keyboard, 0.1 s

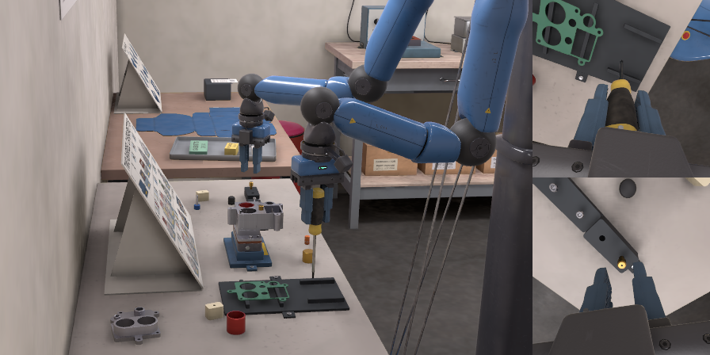R -29 661 2216, 0 100 0, -92 0 38, 26. L 110 569 1579, 0 100 0, 94 0 33, 29. Base. Camera 746, 1 30 96, 100 -2 0

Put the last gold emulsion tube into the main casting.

R> f11 L> x29
